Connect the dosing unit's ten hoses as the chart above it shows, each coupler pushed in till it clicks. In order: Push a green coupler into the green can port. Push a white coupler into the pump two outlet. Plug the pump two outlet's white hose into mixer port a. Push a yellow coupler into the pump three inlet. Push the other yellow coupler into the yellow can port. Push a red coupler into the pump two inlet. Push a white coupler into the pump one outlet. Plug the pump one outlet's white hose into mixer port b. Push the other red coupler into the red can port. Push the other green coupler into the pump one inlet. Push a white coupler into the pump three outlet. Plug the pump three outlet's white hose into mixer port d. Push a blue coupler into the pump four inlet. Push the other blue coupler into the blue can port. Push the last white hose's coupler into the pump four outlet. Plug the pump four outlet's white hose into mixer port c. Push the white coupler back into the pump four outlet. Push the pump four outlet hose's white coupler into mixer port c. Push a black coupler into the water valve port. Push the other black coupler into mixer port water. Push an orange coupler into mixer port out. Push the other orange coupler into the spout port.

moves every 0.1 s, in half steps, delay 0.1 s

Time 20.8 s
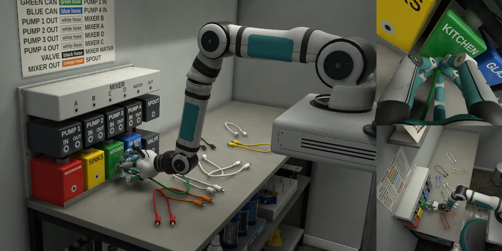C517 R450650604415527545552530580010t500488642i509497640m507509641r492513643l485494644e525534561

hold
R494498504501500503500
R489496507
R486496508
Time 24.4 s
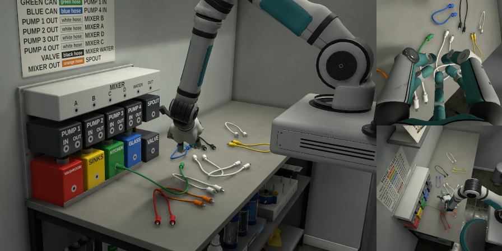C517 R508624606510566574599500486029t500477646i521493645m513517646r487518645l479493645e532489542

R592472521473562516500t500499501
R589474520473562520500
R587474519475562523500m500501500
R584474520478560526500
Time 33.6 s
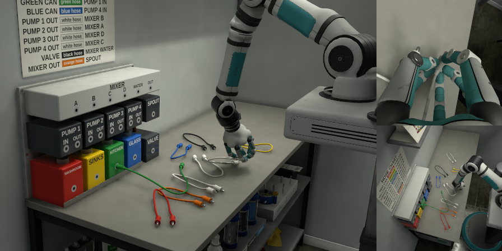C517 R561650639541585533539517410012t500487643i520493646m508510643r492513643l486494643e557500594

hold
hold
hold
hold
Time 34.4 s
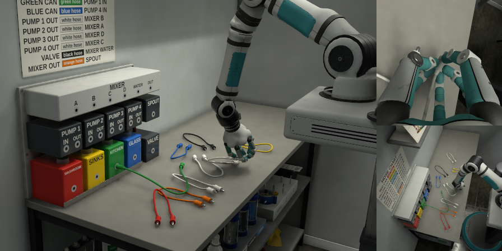C517 R561650639541585533539517410012t500487643i520493646m508510643r492513643l486494643e557500594

hold
hold
hold
hold
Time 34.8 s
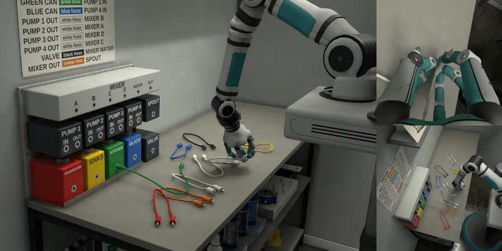C517 R561650639541585533539517410012t500487643i520493646m508510643r492513643l486494643e557500594

hold
hold
hold
hold
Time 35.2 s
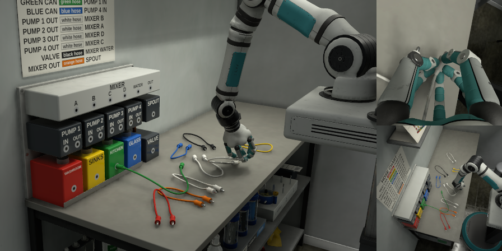C517 R561650639541585533539516410012t500487643i520493646m508510643r492513643l486494643e557500594

R501476498
R501450498
R503424499
R503406499499498497500
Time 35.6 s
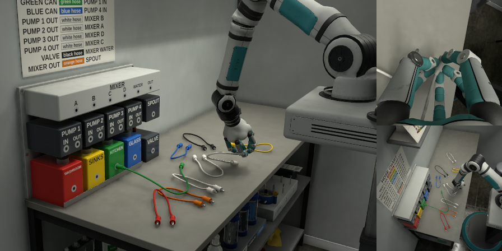C517 R561643639541585533539517410012t500487643i520493646m508510643r492513643l486494643e559496592

R495394496501494498500
R483394489502488501500
R456412475508470501500
R429438461513452500500
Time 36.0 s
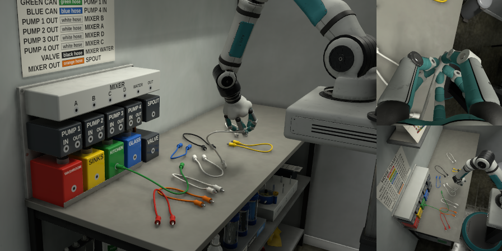C517 R558620638538584538547518413012t500487643i520493646m508510643r492513643l486494643e566479582

R411466453514442503500
R403484450511440506500
R401494449507440509500
R404496448506442513500
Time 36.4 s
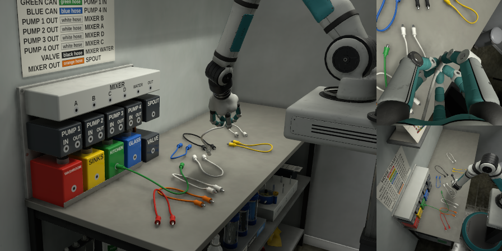C517 R537613628514580558578527444012t500487643i520493646m508510643r492513643l486494643e565471568

R405496446503444514500
R403496445499446515500
R403496445497448514500
R405496444495450513500
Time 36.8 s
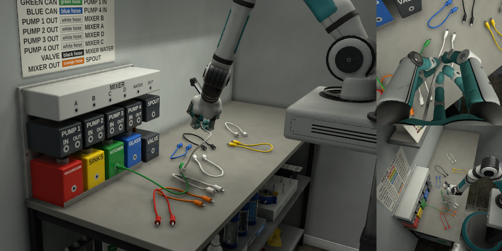C517 R514613616482579559591536480012t500487643i520493646m508510643r492513643l486494643e562470561

R405498444494452511500
R405496444494452511500
R404496443493452508500
R406496442493454506500
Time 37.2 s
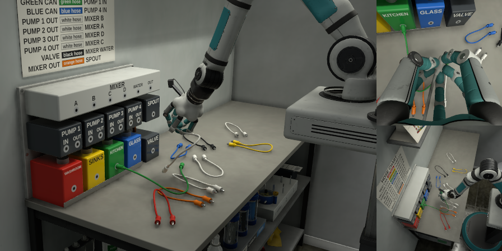C517 R491612603457578545590542513012t500487643i520493646m508510643r492513643l486494643e559471558

R405496444496456505500
R404494443499456502500
R401494445502456501500
R403496445504458501500
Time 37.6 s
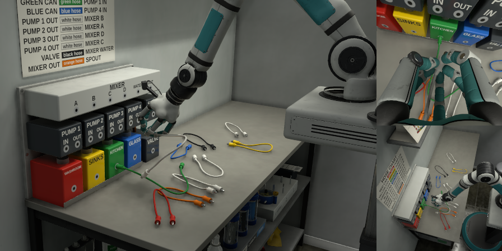C517 R469612590444578527580543542012t500487643i520493646m508510643r492513643l486494643e554474556

R411502459504464499500
R420506473504472499500
R439510493504484501500
R459512506
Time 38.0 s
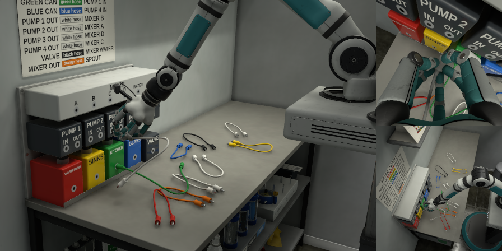C517 R450613581439578516568540561012t500487643i520493646m508510643r492513643l486494643e547481554

R482508508
hold
hold
hold
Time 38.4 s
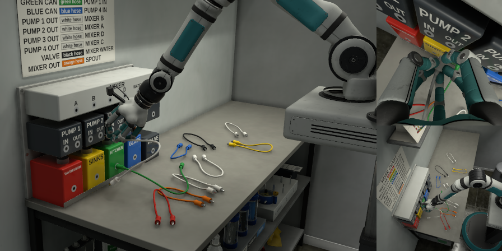C517 R446614582439578515567541562012t500487643i520493646m508510643r492513643l486494643e544485555

hold
hold
R503498503
hold
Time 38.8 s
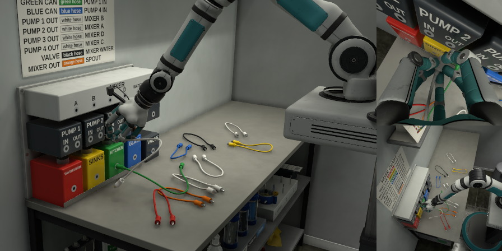C517 R446615583439578515567541562012t500487643i520493646m508510643r492513643l486494643e544485555

hold
hold
hold
hold
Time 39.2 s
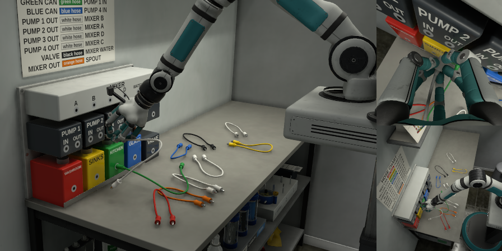C517 R446615583439578515567541562012t500487643i520493646m508510643r492513643l486494643e544485555

hold
Rt500511493i477508485m489486489r511483488l519507488
R499498504t500508496i482507489m492490493r508487492l514506492
R496498505t500505497i486506492m494493495r506490494l510504494
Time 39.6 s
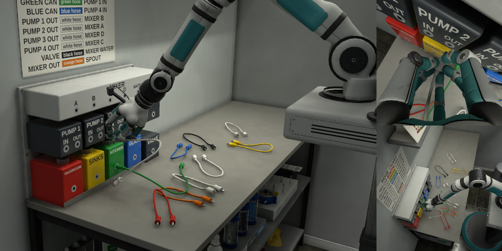C517 R446615583439578515567541562012t500487643i520493646m508510643r492513643l485494644e544485555

R494500504t500504498i488505494m496495497r505492496l508504496
R494500504t500502499i490504495m497496498r504494497l507503497
R494500504i492503496m498497499r503495498l505503498
R496498505t500501500m498498499
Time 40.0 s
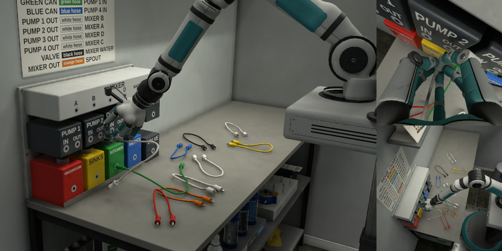C517 R444615584439578515567541562014t500486644i520493646m508511644r491514645l484494645e543486556

R495498507i493503497r503495498l504502498
R493496506500502500500m499498499
R494498504r503496498
R495498502499500502500i494503497
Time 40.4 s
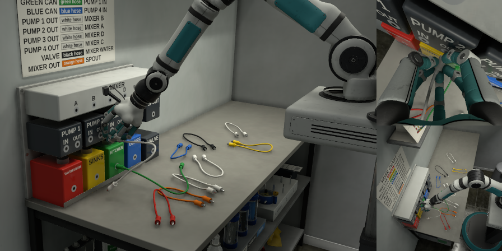C517 R442615585439578516568540562014t500486645i520493646m508512644r490514645l484494645e542487556

R496496501502500507500t500501500m499499499
R499494502506504513500r503496498l504501498
R501494504509506516500
R501494504510506519500
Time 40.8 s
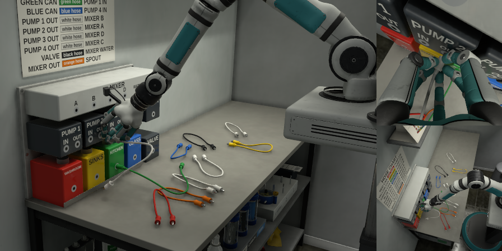C517 R441615585435574519566543562015t500486645i518494645m508512644r490514646l483495645e542488556

R501494504514506524500
R501494504517508530500i499500500
R501498504516510531500
R499498504518510532500m500499500
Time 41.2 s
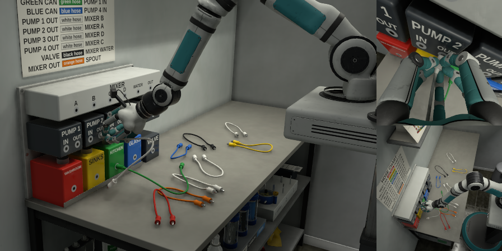C517 R441614585424558529561548563014t500486645i514496643m508511643r490514646l484495645e540489554

R497498503518510532500r502496498
R497498503517510530500
R494496504511506521500
R493494506
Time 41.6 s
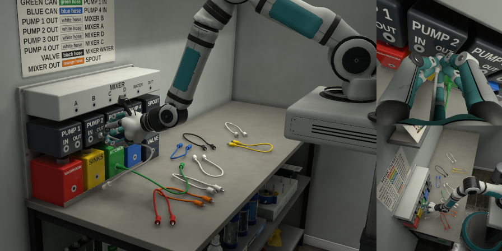C517 R441615585417539540555552565013t500486645i514496643m508510644r491514645l483495645e535497552

hold
hold
hold
hold
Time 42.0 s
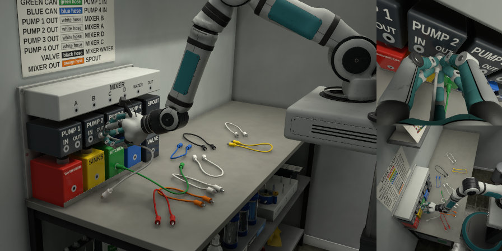C517 R441615585416537541555552565013t500486645i514496643m508510644r491514645l483495645e534498552

hold
hold
hold
hold
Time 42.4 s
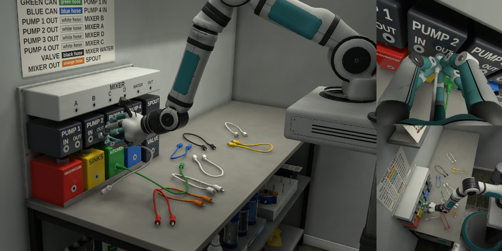C517 R441615585416537541555552565013t500486645i514496643m508510644r491514645l483495645e534498552

hold
hold
hold
hold
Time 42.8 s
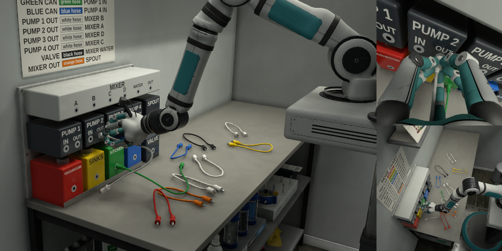C517 R441615585416537541555552565013t500486645i514496643m508510644r491514645l483495645e534498552

hold
hold
hold
hold
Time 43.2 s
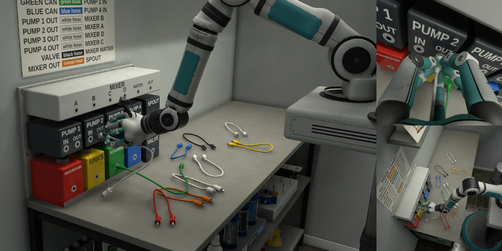C517 R441615585416537541555552565013t500486645i514496643m508510644r491514645l483495645e534498552

hold
Ri499500500m499499500r503495498
R496494505500500500500t500501499m498499499l506502498
R501494504499498497500
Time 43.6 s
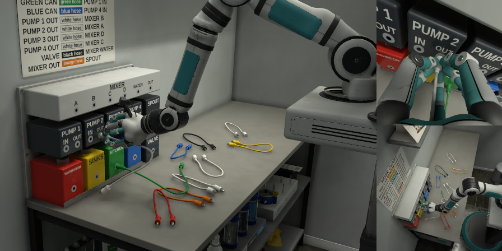C517 R441615585416537541555552565013t500486645i514495644m508510644r491514645l483495645e534498552

R500496506499498497500
R495496507498498499500t500501500
R491494507
R488492509
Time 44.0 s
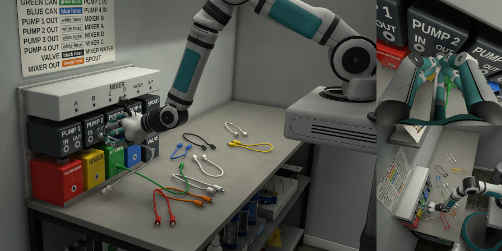C517 R441615585417540539555552566012t500487644i513495644m507510643r491514645l484495645e534497552

R487492512i499500500r503494498
R484490513m499499500
R483490513
R485492512t500502499r503494497l507502497
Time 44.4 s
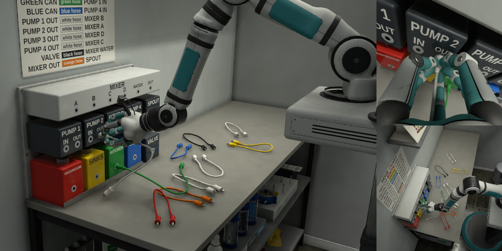C517 R440615586417540538555552566012t500487645i513495644m507510643r491514646l484495645e534498553

R485490512i498501499m498498499r503493497l508503497
Rt500503498i497501498m498497498r504492496l509503496
Rt500504498i496502497m497496497r505491495l510503495
Rt500505498i495502497m496495497r506490495l511504495
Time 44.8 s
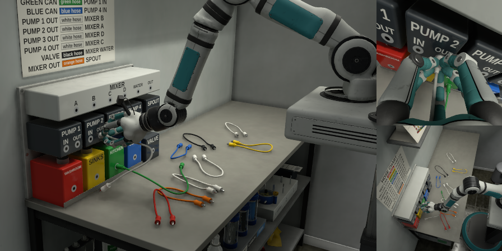C517 R440615586417541538555551566011t500487644i512496643m507509643r491514645l483494645e534498553

Rt500505497i495502497m496494496r506489494l512504494
R488492509m496495496r506490494
R499494504499502502500t500498499i503499500m501501499r501496497l504502497
R509496499500500500500t500487502i513496504m508510503r494506501l493498501
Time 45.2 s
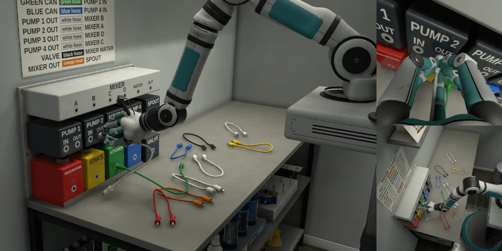C517 R440615586417541538555552565011t500487644i511496642m507509643r492514645l484494645e534498553

R509498499500500500500t500482503i518494505m511515504r490511502l487496502
Rm510514503r490512502l486496502
R507498498r494507501l492497501
Rt500498500i504499500m502503500r498503500l497499500
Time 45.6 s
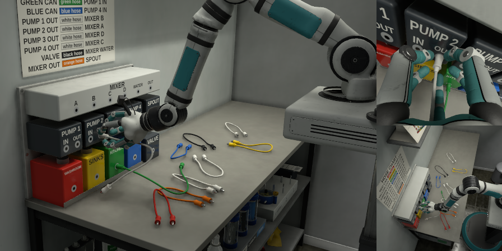C517 R441615586417541538556552565043t500470647i527491647m517523646r483524646l472491647e535497553

hold
hold
hold
hold
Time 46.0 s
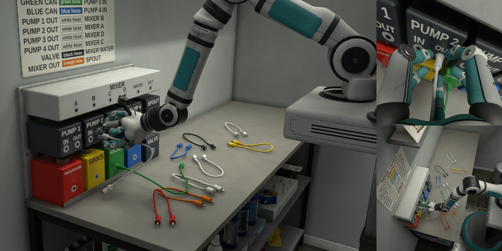C517 R441615586417541538556552565046t500469647i529490646m518525646r482525646l471490646e535497552

hold
hold
hold
hold
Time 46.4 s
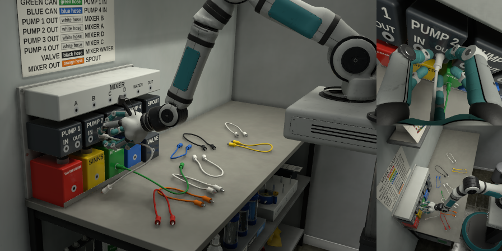C517 R441615586417541538556552565046t500469647i530490646m518525646r482525646l471490646e535497552

hold
hold
hold
hold
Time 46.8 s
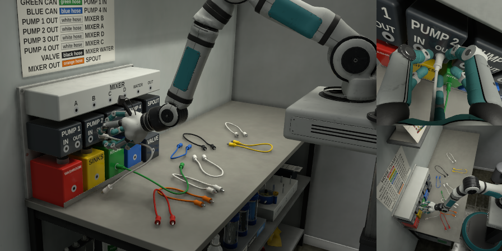C517 R441615586417541538556552565046t500469647i530490646m518525646r482525646l471490646e535497552

hold
hold
hold
hold
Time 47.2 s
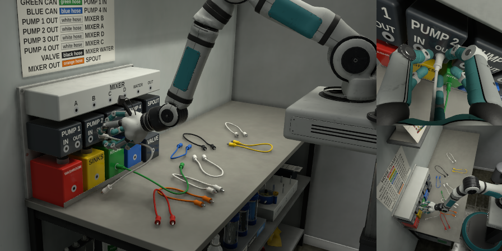C517 R441615586417541538556552565046t500469647i530490646m518525646r482525646l471490646e535497552

hold
hold
hold
R518480496506502496500t500497500i502499500m502502500r499502500l498499500
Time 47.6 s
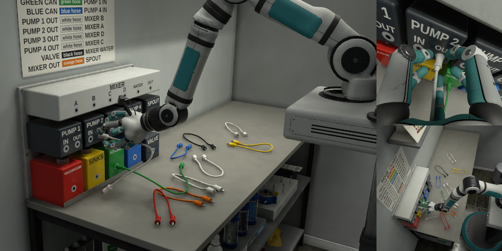C517 R441615586417541538556552565046t500469647i530490646m518525646r482525646l471490646e535497552

R535460492509504493500t500495500i505499500m503504500r497504500l495499500
R549438488514506490500
R560432481519508483500i503499500l497499500
R553454455523506477500
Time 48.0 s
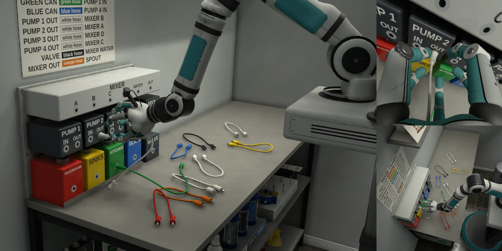C517 R449606584421543545561542567054t500465647i534489646m521528646r479528646l467489646e540488549

R537490428525502473500
R513530411522498470500
R496558407517494470500
R488568404515492471500
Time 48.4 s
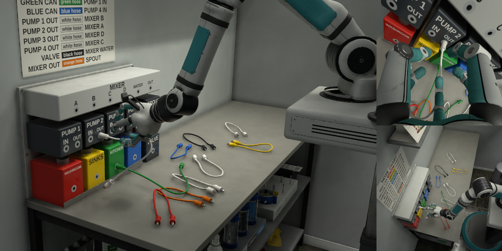C517 R455607568431550552567516572056t500464647i534489646m521529646r479529646l466489646e543482537

R490568405514492473500
R489570409512494473500
R486574422510496472500
R483576464507502475500
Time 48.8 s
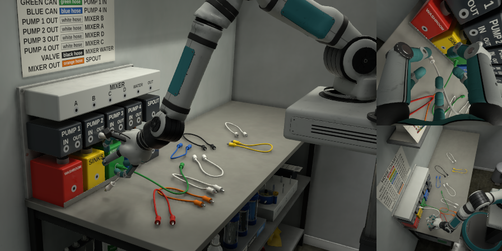C517 R452623547440559555565494576056t500464647i534489646m521529646r479529646l466489646e536494523

R480574508504510478500
R479564539501516481500
R482552555499518485500
R488538551498514489500
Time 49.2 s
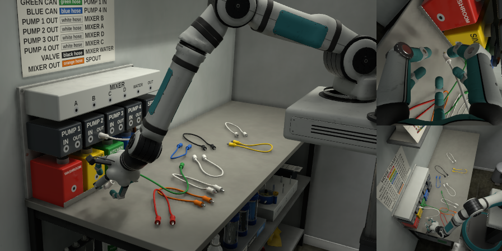C517 R447639550456566561569481570056t500464647i534489646m521529646r479529646l466489646e528509520

R493526538496508492500
R498512518497504497500
R502502507
hold
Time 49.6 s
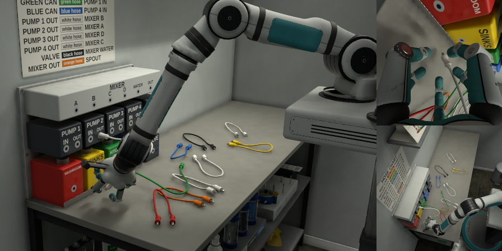C517 R446645557463569562572479566056t500464647i534489646m521529646r479529646l466489646e525516525

hold
hold
hold
R495504513501504498500
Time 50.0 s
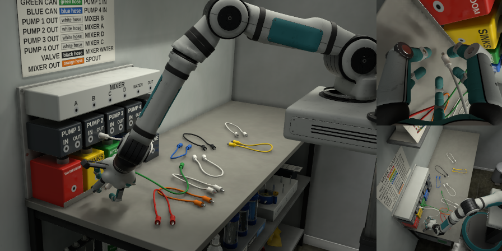C517 R446645557463569562572479566056t500464647i534489646m521529646r479529646l466489646e525516525

R490508526500508494500
R494512534499508496500
R502510535499506497500t500502500i499501500m499499500r501499500l501501500
R509510533t500505500i496502500m497496500r503496500l504502500
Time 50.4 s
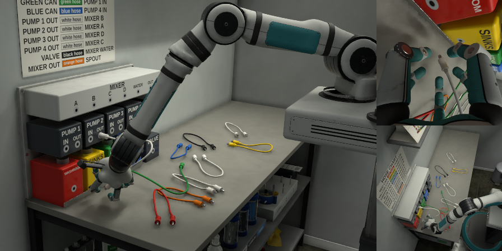C517 R444647563468570564575477562056t500464647i534489646m521529646r479529646l466489646e524520527

R511508528t500505500
R509504516i495501500r503496500l504501500
Rt500503499i496501499m497497499r502497499l504501499
Rt500501500i499500500m499499500r500499500l501500500
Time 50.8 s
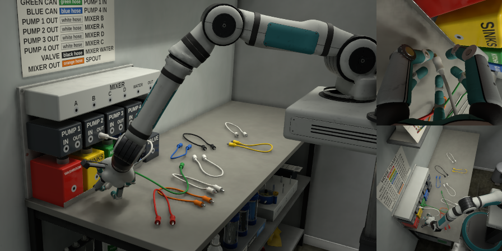C517 R446649567469570564575477562045t500470647i530491646m518525646r482525646l470491646e524521530

Rt500502499i498501499m499498499r501498499l502500499
Rt500505499i493502498m496495498r504494498l507502498
Rt500502501i498500501m499498501r501499501l502500501
Rt500503501i498501501m499498501r502498501l502501501
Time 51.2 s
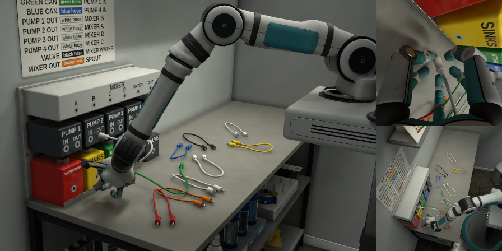C517 R446649567469570564575477562037t500473646i525492645m516521645r484521645l475492645e524521530

Rt500503501i498501501m499498501r502499501l502501501
Rt500505500i496501500m497496500r503497500l504502500
Rt500505500i495501500r503496500l505501500
Rt500505500i495501500m497496500r502496500l505501500
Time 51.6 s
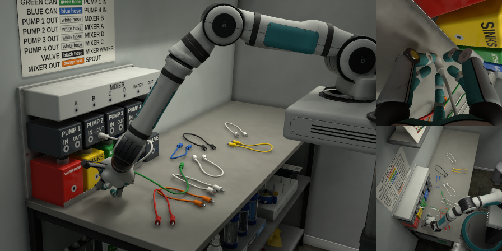C517 R446649567469570564575477562031t500478647i523493647m514519647r486520646l477493647e524521530

Rt500505500i495502500m497496500r503496500l505501500
Rt500505500i495502500m497496500r503496500l505502500
Rt500505500i495502500m497496500r503496500l505502500
Rt500505500i495502500m497496500r503496500l505502500
